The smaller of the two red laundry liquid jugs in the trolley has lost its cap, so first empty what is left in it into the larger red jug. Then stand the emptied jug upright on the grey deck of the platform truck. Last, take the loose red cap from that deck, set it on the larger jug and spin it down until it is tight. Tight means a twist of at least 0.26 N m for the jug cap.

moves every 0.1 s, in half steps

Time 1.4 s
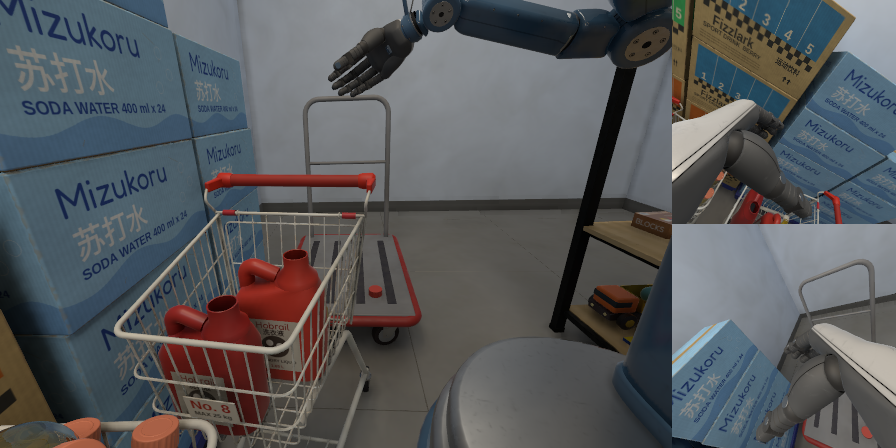C520 R501475474414549487491512599136t521485675i530648677m506649678r482650673l460647646e666464447 L470463318462544582590496544136t521515675i530352677m506351678r482350673l460353646e594483211

R501498498 L501498498
hold
Ri501500500m501500500r500485502l500497502
Ri503500500m502500500r501441491l502469509
Rm503500500r502416458l509424494 L503498499
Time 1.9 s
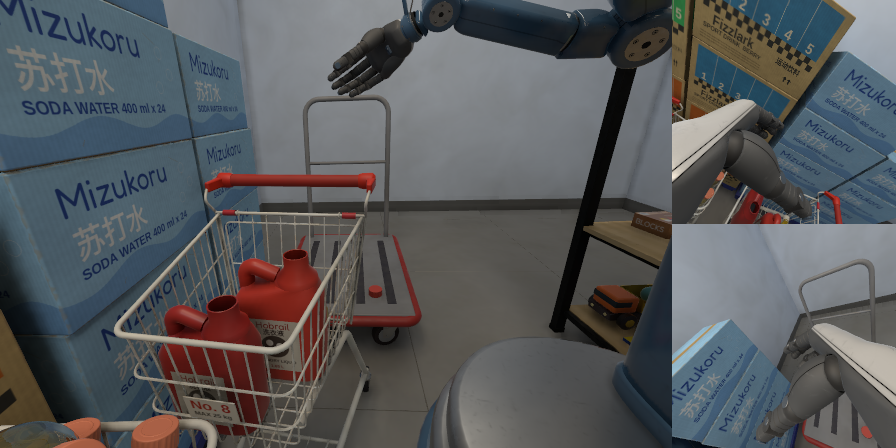C520 R501476474414549487491512599136t521485675i532648677m507649678r483610671l461628653e666464447 L470463318462544582590496544136t521515675i530352677m506351678r482350673l460353646e594483211

Ri503501500r503428424l511413455
Rr501466433l506444432
Rr501493464l502483451
Rr501500491l501500480
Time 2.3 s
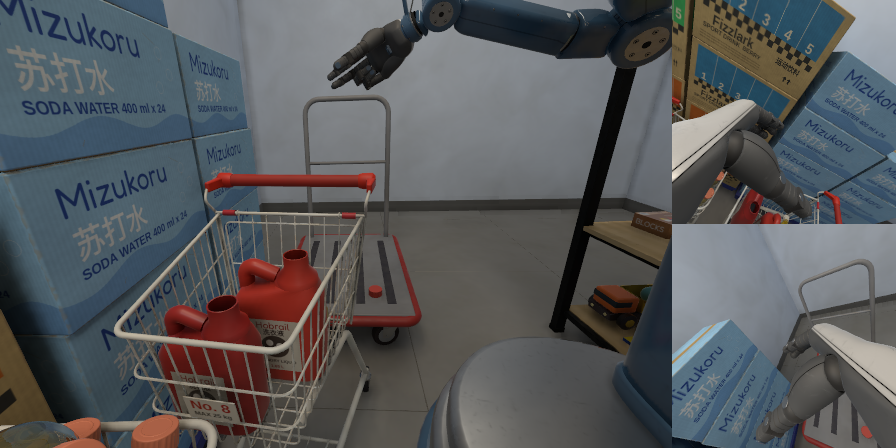C520 R501476474414549487491512599136t521484675i534648677m509649678r485557596l469554591e666464447 L470463318462544582590496544136t521515675i530352677m506351678r482350673l460353646e594483211

Ri500499500r501500497l501501493
R499498497503496502500t500504501i500496501m500496500l501501494 L500496493
R496502495509492505500t500507502i500494501m500493500 L496490484
R485510487516486505500t500510501i500494499m500490500 L490482469
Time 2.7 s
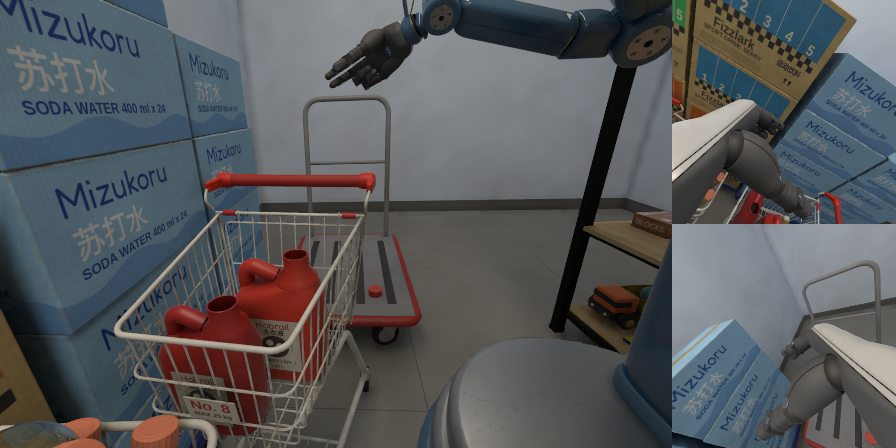C520 R500476474414548485488508599130t521489677i533638680m509644678r486557594l470555585e666463446 L469462317462544582590496544136t521515675i530352677m506351678r482350673l460353646e594482210

R471520474522484506500t500510500i500496498m500489500 L483478458
R452530458527480506500t500511500m500489500 L479474449
R441540443530480504500t500510500i500496499m500489500e461544475 L478472443e481456441
R436544431534480501500t500510500i500493500m500489500e452550472 L478468439e483450437
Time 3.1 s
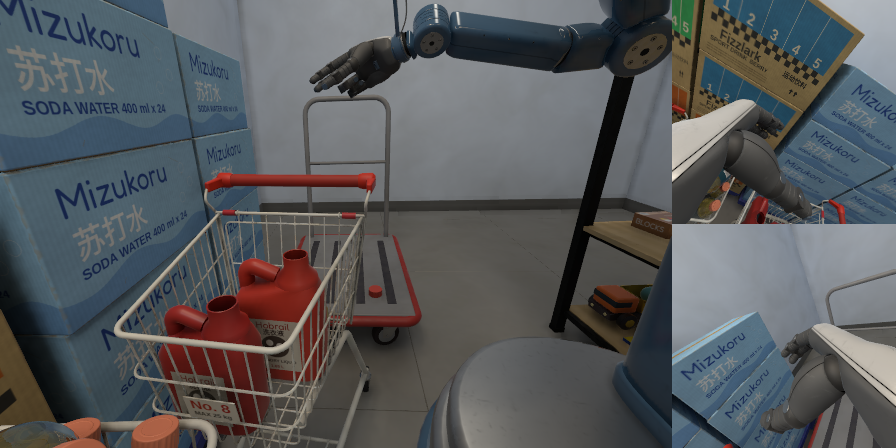C520 R490483464414549483474488596108t522503677i533633678m509630678r486557594l470555585e662469444 L465457306463544582590496543136t521515675i530352677m506351678r482350673l460353646e590475200

R434546422535482499500t500511500i500490500m500489500e446554466 L476468438e487448439
R435548416537482496500t500511500i500489500m500489500e445552468 L477468440e490452446
R438548411536482493500t500511500i500489500m500489500e442546473 L478470446e491454451
R442548409534482490500t500510500i500489500m500489500e442540485 L484474456e495462460
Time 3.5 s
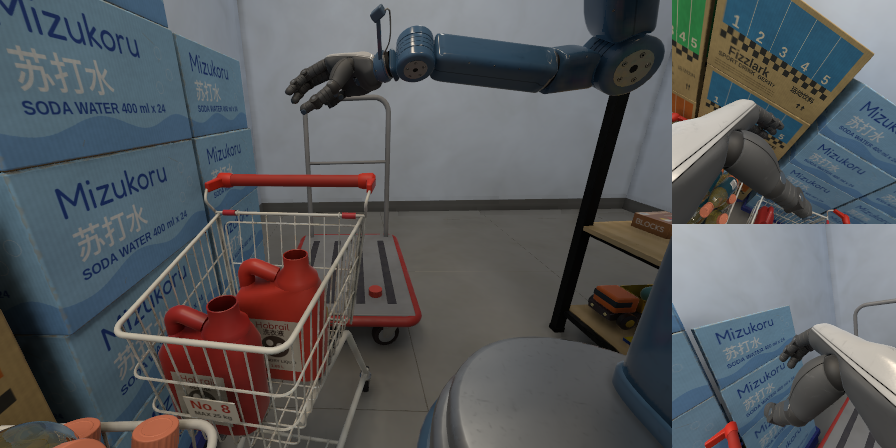C520 R477493447418556486462465586080t522516677i533620678m509616678r486557594l470555585e651479437 L460451295463544582590495543136t521515675i530352677m506351678r482350673l460353646e588465189

R444548405533482487500t500509500i500489500m500489500e440534495 L490480466e498470471
R449546405532482484500t500509500i500489500m500489500e438528508 L493488480e500484484
R451544405532480481500t500509500i500489500m500489500 L498494492e500494496
R456542405530478480500t500509500i500489500m500489500 Le500502500
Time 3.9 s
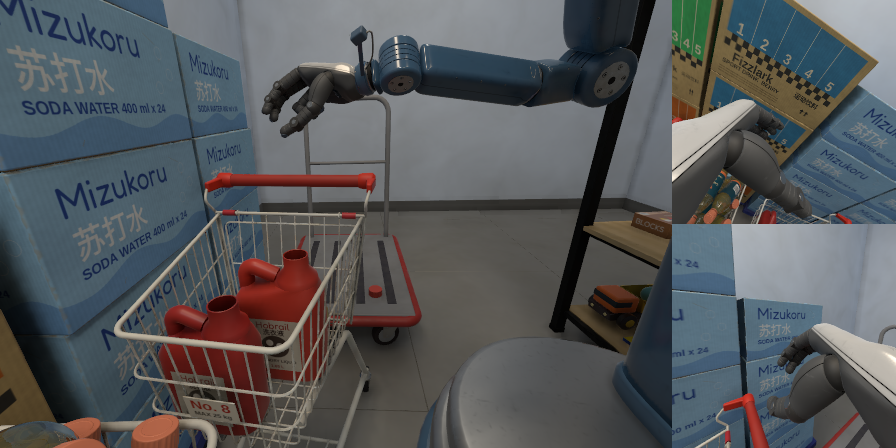C520 R466503428426567491448452570056t522527677i533606678m509602678r486557594l470555585e638485436 L458449291463544582590496543136t521515675i530352677m506351678r482350673l460353646e587460184

R459540407526478478500t500510500i500489500m500490500
R464540410525476477500t500510500i500489500m500495500
R467536414523474476500t500509500i500495500m500496500
R470536416523474476500t500504500i500496500e416502546
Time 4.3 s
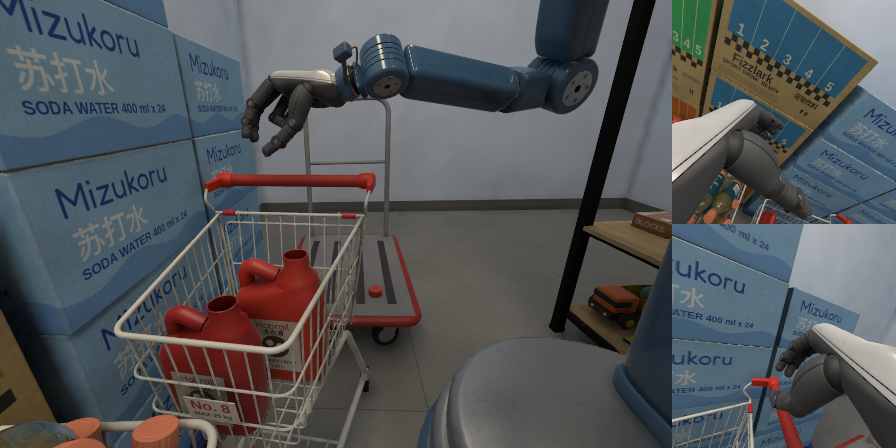C520 R459511410439579494431450552035t522538677i533595678m508594678r486557594l470555585e624488441 L458449291463544582590496544136t521515675i530352677m506351678r482350673l460353646e587461184

R473534419521472475500t500502499m500498499e411500546
R475532423519470476500t501510497i500493498m500494498r500501497l500501497e412496544
R478530427519468476500t500501500i501500500m501500500r500501500l500501500e411494541
R478528430518468478500i500501500r500500501l500500501e411490538
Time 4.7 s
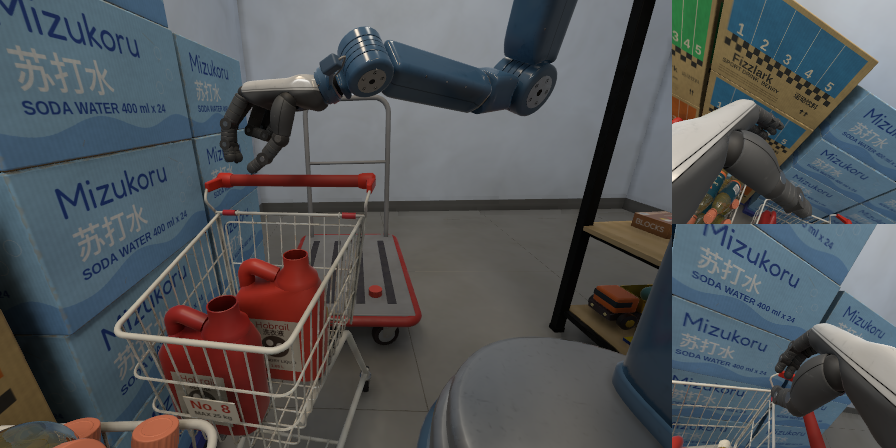C520 R455519394453588496415456529027t522543676i534591677m509591677r486557593l469556583e607488448 L458449291463544582590496544136t521515675i530352677m506351678r482350673l460353646e588461185

R480528431515468479500m500503501r500500502e410488536
R483526434513466478500
R483524437512466479500
R484524440511464481500
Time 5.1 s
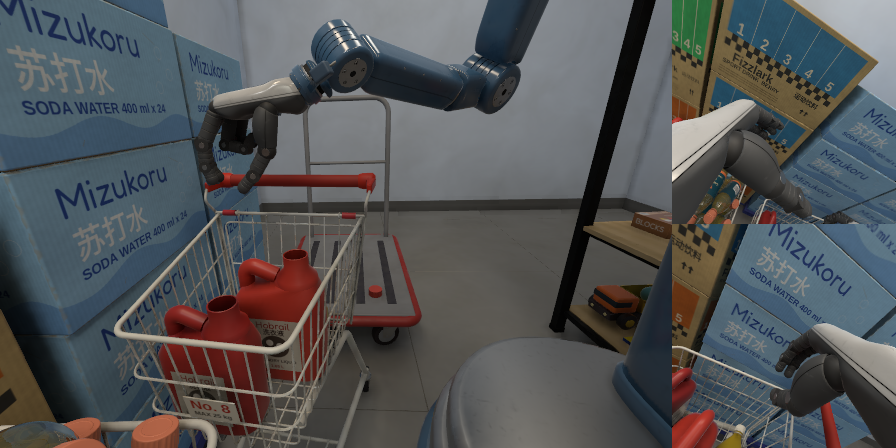C520 R452525380466594497406466504032t522540677i533593678m509593678r486557594l469555585e590486454 L458449291462544582590496544136t521515675i530352677m506351678r482350673l460353646e588461185

R486524441509464480500
R487522446508464482500
R487520446508464482500
R488520449507462483500
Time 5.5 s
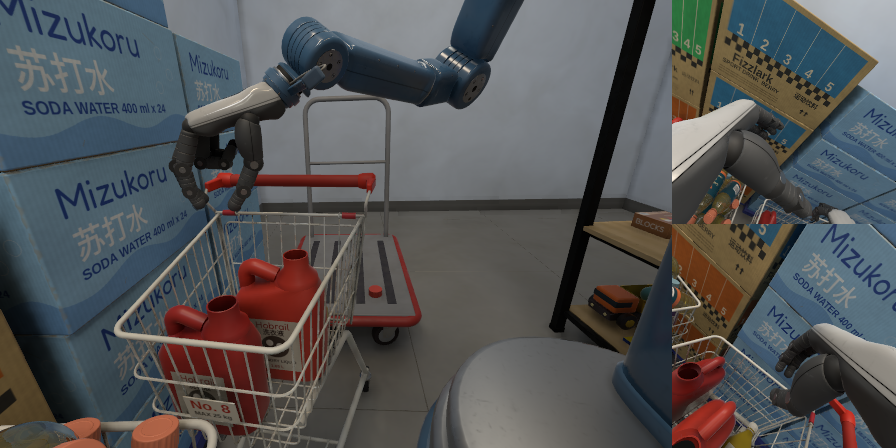C520 R450531369478598499405479478032t522540677i533593678m509593678r486557594l469555585e574483456 L458449291462544582590496544136t521515675i530352677m506351678r482350673l460353646e588461185

R490520450506462485500
R490520453505462484500e418466515
R490520453504462486500
R489518455504460486500
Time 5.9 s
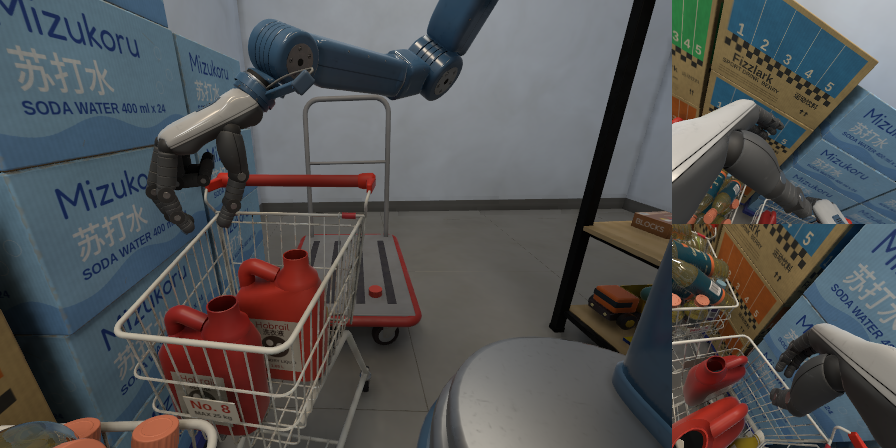C520 R448536359488599500413490452032t522540677i533593678m509593678r486557594l469555585e558477458 L458449291462544582590496544136t521515675i530352677m506351678r482350673l460353646e588461184

R493518457501460487500
R492516458500460488500
R493516461500460488500
R493516461500460488500
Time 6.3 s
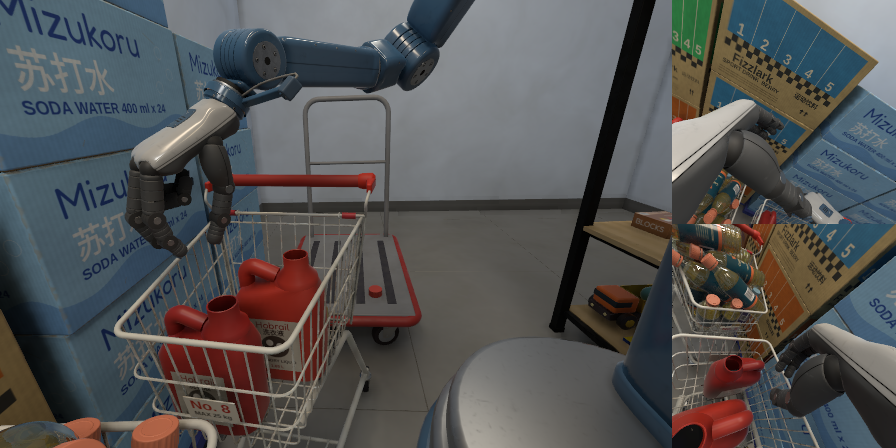C520 R447540351496600501429498429032t522540677i533593678m509593678r486557594l469555585e544470457 L458449291462544582590496544136t521515675i530352677m506351678r482350673l460353646e588461184

R493514464499462490500
R496516467496462491500
R496516470496460491500
R494516474496460491500
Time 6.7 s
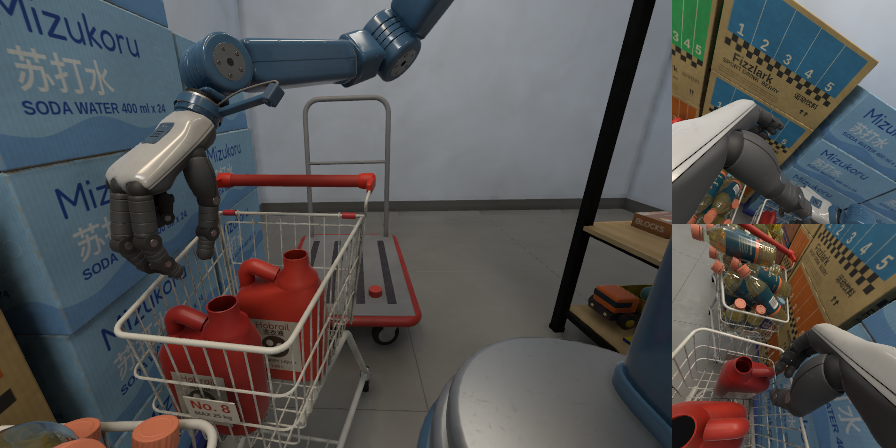C520 R446545344502600501452502412032t522540677i533593678m509593678r486557594l469555585e532465453 L458449291462544582590496544136t521515675i530352677m506351678r482350673l460353646e588461184

R496514475495460493500
R498512480493462492500
R499510486495466493500
R499508490494472494500
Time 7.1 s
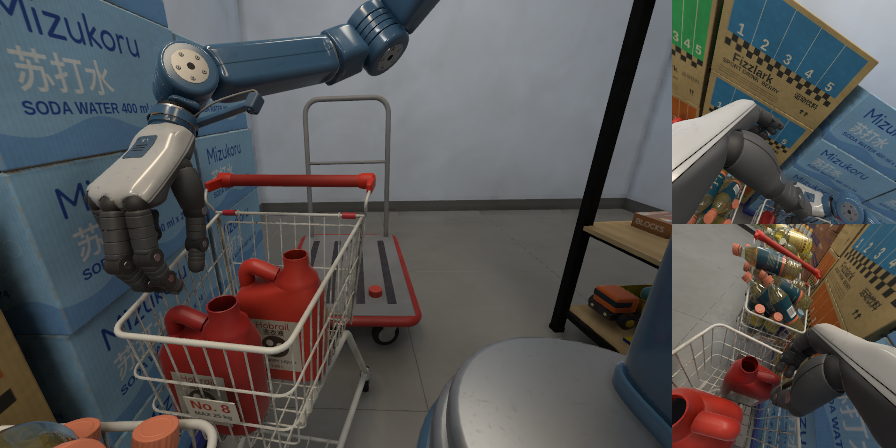C520 R446548340506600500476502403032t522540677i533593678m509593678r486557594l469555585e523462446 L458449291463544582590496544136t521515675i530352677m506351678r482350673l460353646e588461184

R500506496496478495500
R501504498497484498500
R501500498498490499500
R502498501498494499500
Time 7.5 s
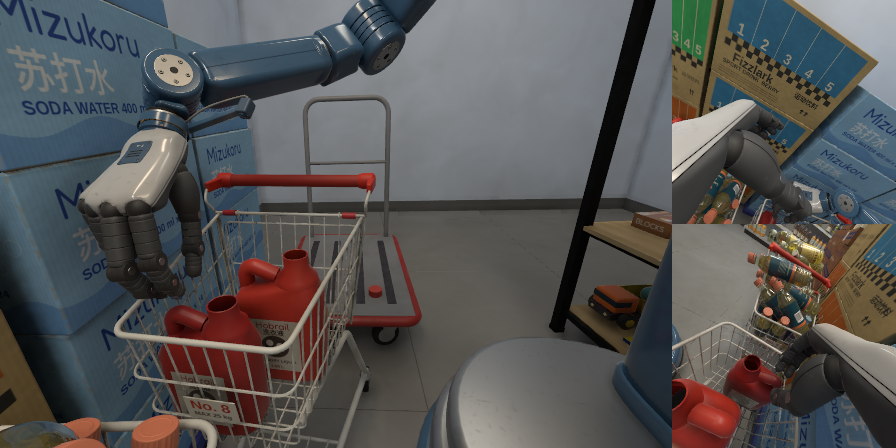C520 R445549340508600499486500401032t522540677i533593678m509593678r486557594l469555585e521462443 L458449291463544582590496544136t521515675i530352677m506351678r482350673l460353646e588461184

hold
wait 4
L503496502
R503496502 L505496503
hold
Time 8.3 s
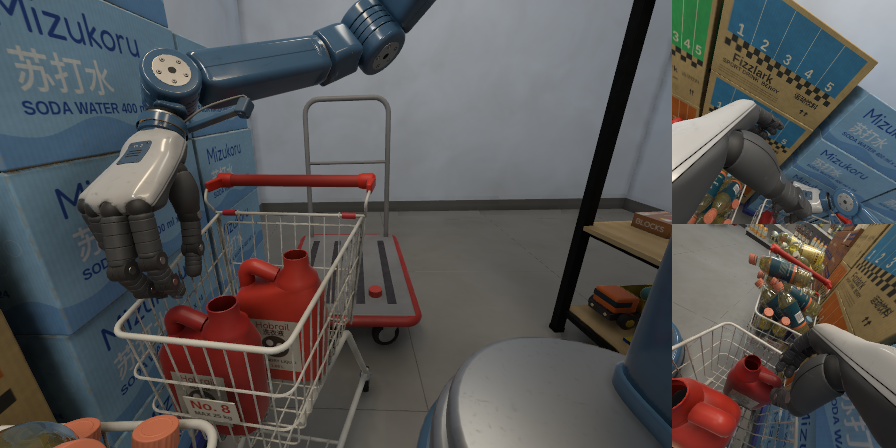C520 R446549340508600499487500401032t522540677i533593678m509593678r486557594l469555585e521462442 L459449291463544582590496543136t521515675i530352677m506351678r482350673l460353646e588461184

hold
hold
R501504487493500500500
R502510473488502500500
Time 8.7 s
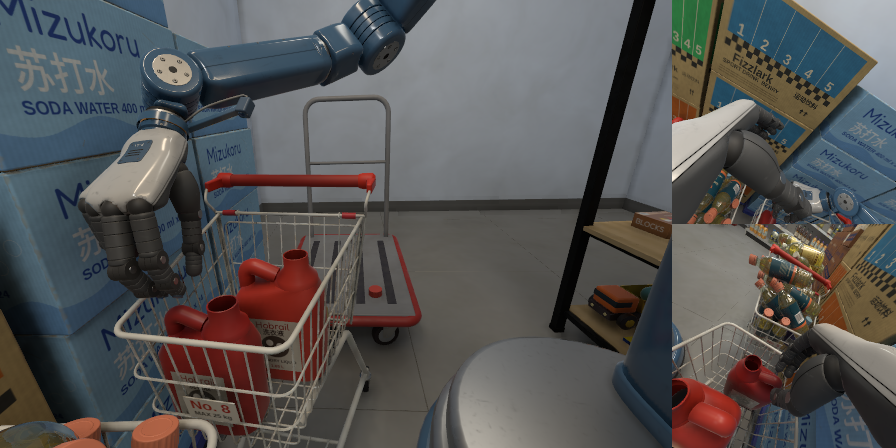C520 R446549339508600498487499401032t522540677i533593678m509593678r486557594l469555585e521462442 L459449291463544582590496543136t521515675i530352677m506351678r482350673l460353646e588461184

R503522479486502501500
R503530495486502504500e514518487
R502538508491500504500e513516489
R503540506e506514482
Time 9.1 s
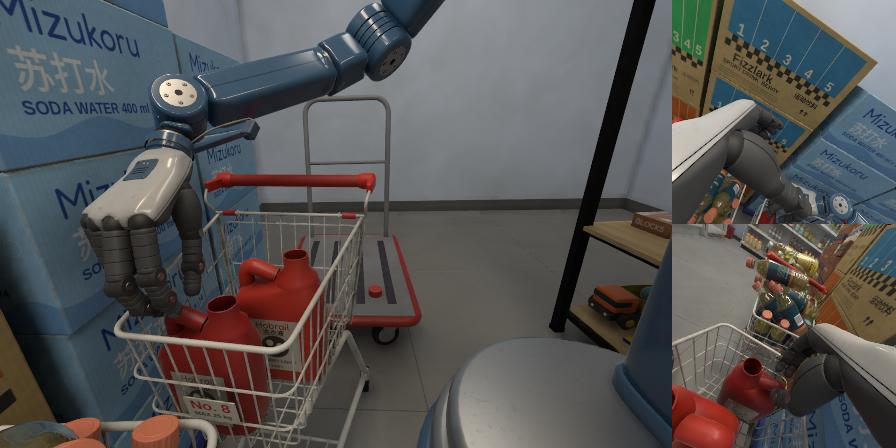C520 R446555336507599489486490401032t522540677i533593678m509593678r486557594l469555585e524466439 L459449291463544582590496543136t521515675i530352677m506351678r482350673l460353646e588460184

R503536502504500500500
R502528501511500497500
R500516500514498499500
R501510503514498499500
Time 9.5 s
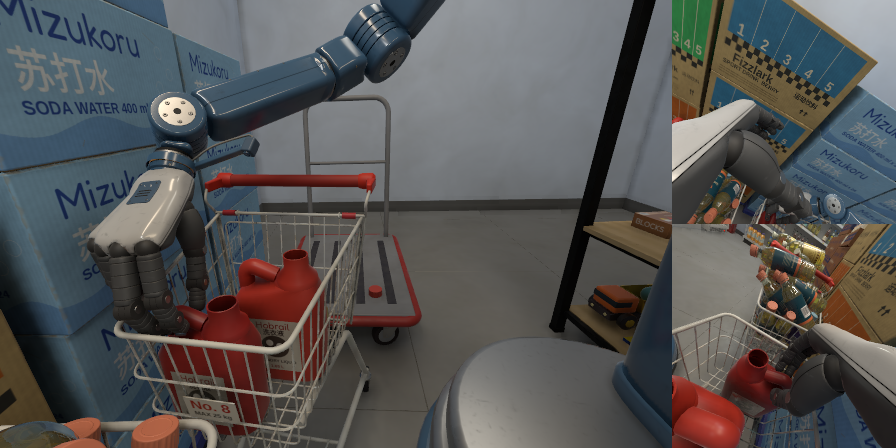C520 R446561336509599494487496401032t522540677i533593678m509593678r486557594l469555585e522467436 L459449291463544582590496544136t521515675i530352677m506351678r482350673l460353646e588461184

R502504504
R502500504504500500500i500499500
hold
hold
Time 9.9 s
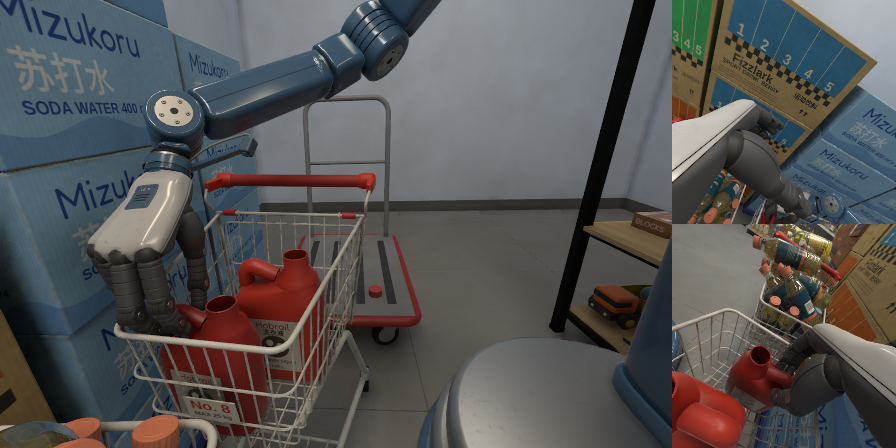C520 R446562337509600499487500401032t522540677i533593678m509593678r486557594l469555585e521466435 L459449291463544582590496543136t521515675i530352677m506351678r482350673l460353646e588461185

hold
Ri501499500 L502498501
R502498501
R502502501i500498500
